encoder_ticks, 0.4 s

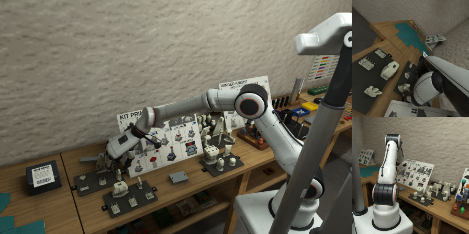R joints -55 37 82 36 41 -99, 398 659 66, 15 10 -98, -29 95 5, 18, tips 22 39 177, 23 94 178, 7 62 106, -14 57 94, -30 56 85. Torso joints 441. Base. Camera -479 646 853, 83 -22 -51, -22 -97 6
1423,2471,2985,2454,2519,925,18,22,39,177,23,94,178,7,62,106,-14,57,94,-30,56,85,441,0,0,2048

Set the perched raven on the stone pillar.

1423,2474,2989,2464,2513,917,17,21,41,177,24,93,178,6,62,106,-14,57,93,-30,56,85,441,0,0,2048
